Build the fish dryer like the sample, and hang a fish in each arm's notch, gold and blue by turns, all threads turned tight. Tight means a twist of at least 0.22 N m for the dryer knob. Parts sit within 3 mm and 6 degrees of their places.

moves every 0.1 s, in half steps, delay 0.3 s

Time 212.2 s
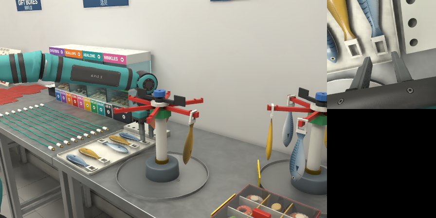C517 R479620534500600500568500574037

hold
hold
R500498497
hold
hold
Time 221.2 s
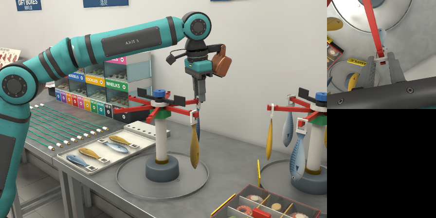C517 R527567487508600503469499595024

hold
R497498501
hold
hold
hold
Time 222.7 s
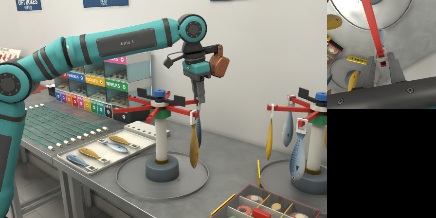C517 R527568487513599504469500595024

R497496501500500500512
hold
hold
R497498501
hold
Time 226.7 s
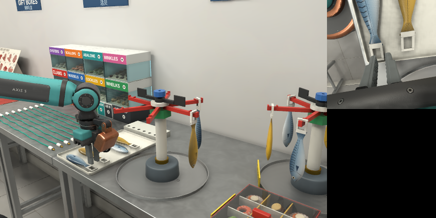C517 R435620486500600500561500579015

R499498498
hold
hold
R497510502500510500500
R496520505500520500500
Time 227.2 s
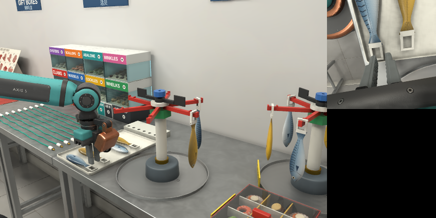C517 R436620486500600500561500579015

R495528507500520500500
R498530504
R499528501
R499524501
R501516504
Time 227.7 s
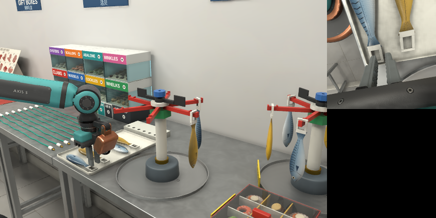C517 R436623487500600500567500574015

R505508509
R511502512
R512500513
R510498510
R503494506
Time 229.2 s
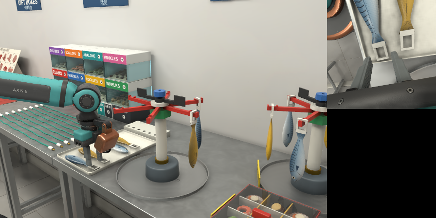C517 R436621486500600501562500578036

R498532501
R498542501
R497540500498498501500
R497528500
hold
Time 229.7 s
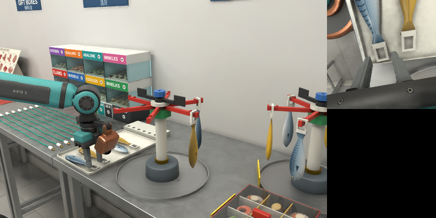C517 R436623486500600500561500579036

hold
R499500498502500499497
R499498498502500499496
hold
R498498501500500500497
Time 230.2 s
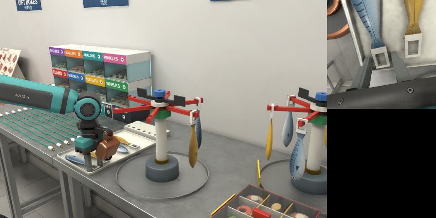C517 R436628486500600500561501580036

hold
R498498501500500500497
hold
R499498498500500500497
hold
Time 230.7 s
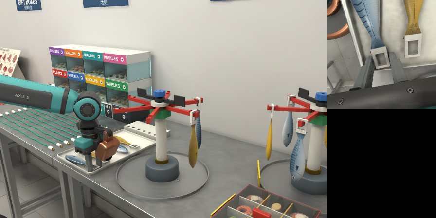C517 R436628486500600500561500580026

hold
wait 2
R497472500
R497442500
R491404504
R484378509
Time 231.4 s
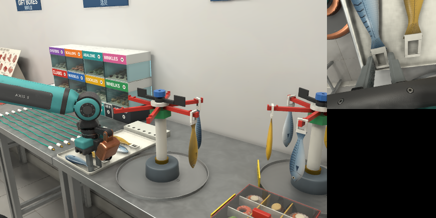C517 R436628486500600500561500580024

R478362517
R470354520
R464354525
R459356529
R456358531
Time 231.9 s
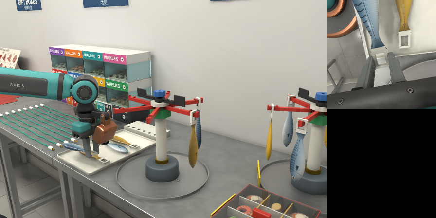C517 R434611487500600500561500580025

R456360531500502500500
R468368514501508502500
R487382490501516502500
R523416444501530502500
R557454405501544502500
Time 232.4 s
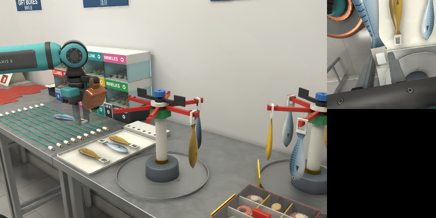C517 R427584493500600500561500579025

R586482377501554502500
R603496362501562501500
R612500359500564500500
R619500359500566500500
R624498362498566499500
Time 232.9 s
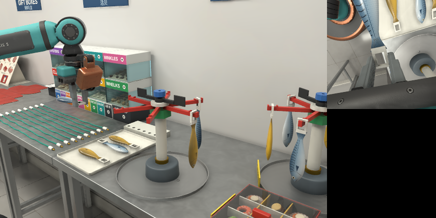C517 R432568483500600501575500566024

R628498367498566499500
R633498374497566501500
R637498379498566501500
R637496386498566500500
R636496396496564500497
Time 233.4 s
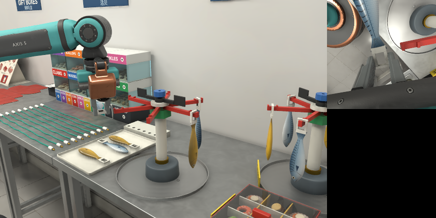C517 R455567457500600502596500528025

R612498437498552498500
R579500483498536498497
R540498511
R515496518498508498497
R504498507
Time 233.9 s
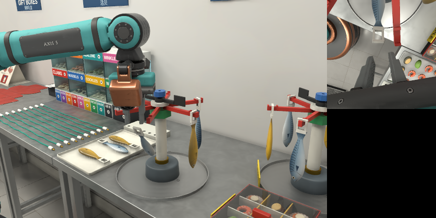C517 R481567436499600501599501487027

R500498502500500500497
hold
R498498500500500500497
hold
R496498501500500500497
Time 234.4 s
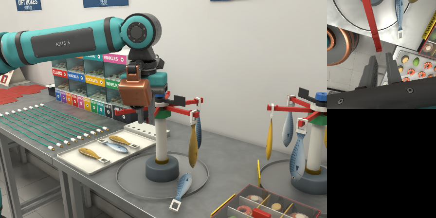C517 R486567437500600500598500478017

R496496501500500500523
hold
hold
hold
hold
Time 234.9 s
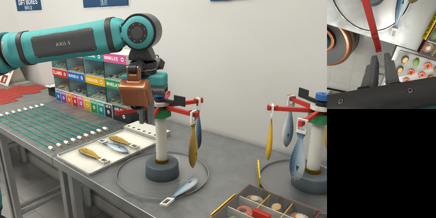C517 R486567437500600500598500479021

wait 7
R497498503
hold
hold
R498522492504502499500
R500552482507506496500
R505594466513512495500
R511628457515518494500
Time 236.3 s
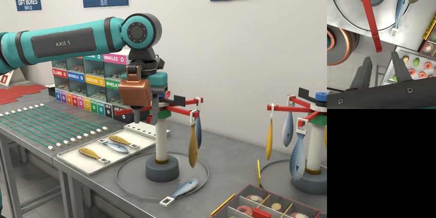C517 R486567437500600500598500479037

R521652460517530494500
R530666465515542494500
R538668480511554495500
R541660489507558495500
R531634497503548497500
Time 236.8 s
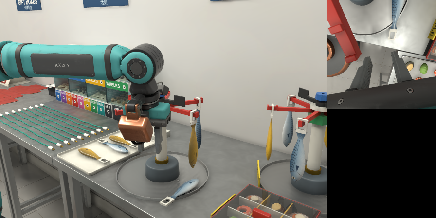C517 R488588431503600509595500468037

R521602500501532497500
R507560500
R501528502
hold
R498500501500500500500
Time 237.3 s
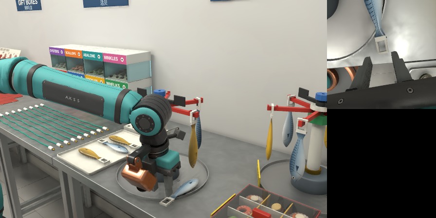C517 R495616429508599511580500440037

hold
hold
R499514498
R499530498
R499542498
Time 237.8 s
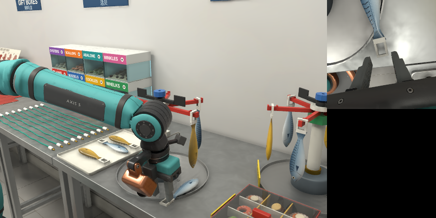C517 R495618429509599511579500439037

R497540500
R497526500
hold
hold
R497500500500502500497
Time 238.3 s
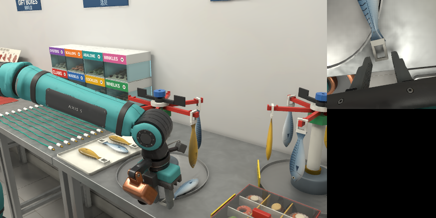C517 R496625429509599511579500439037

R497498500500500500496
hold
R498498501500500500497
hold
R497498502500500500497
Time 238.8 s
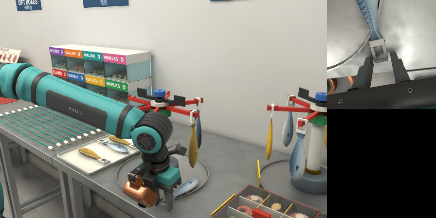C517 R496626428509599511579500439033

hold
R496496501499500498497
hold
R498496501500500500497
R498496501500500500500
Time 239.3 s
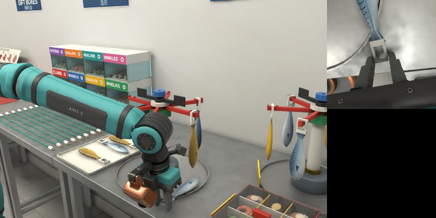C517 R495626429508599511579500439025

hold
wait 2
R497468500
R500436500
R506394498500498500500
R510364497500496500500
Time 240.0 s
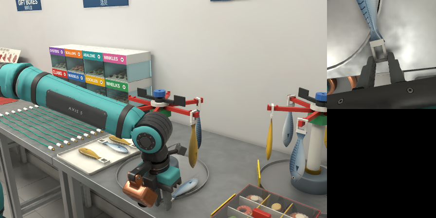C517 R495626429509599511579500439023

R515346496500494500500
R514338495498492501500
R512336496497492502500
R506336495495490504500
R492338496490486507500
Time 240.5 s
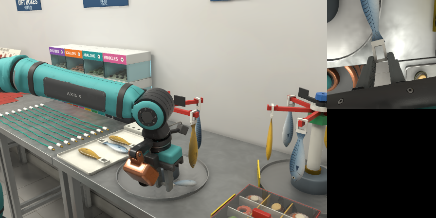C517 R497608428508599511580500440023

R472344498484478509500
R437374511482456509500
R410410530485436507500
R418450550489440504500
R445476559495456502500
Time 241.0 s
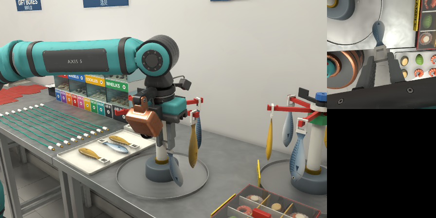C517 R498577427504600507585500447023

R476492548498476501500
R491496529
hold
hold
hold
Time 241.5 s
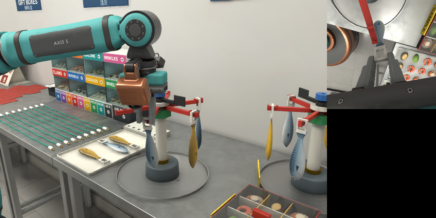C517 R486565435500600500597500477023

hold
R500502510
R502504520
R505504532
R506502538498500500500
R504500536494500501500
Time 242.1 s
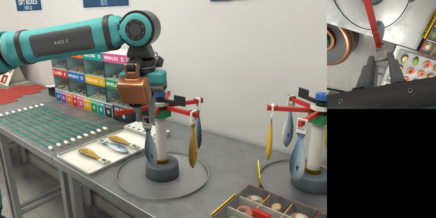C517 R486565436500600500598500479023

R502498528490500502500
R500498518484500503500
R498500511479500505500
R499500504477500505500
R498500502475500506500
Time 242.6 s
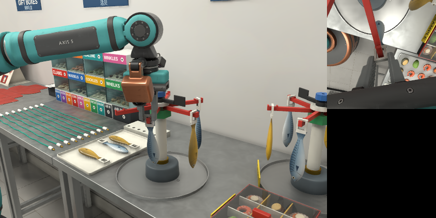C517 R487567443499600497598500479023

R498498500475500506500
R496500501475500506500
R497502503476500503500
R496504501482500502500
hold
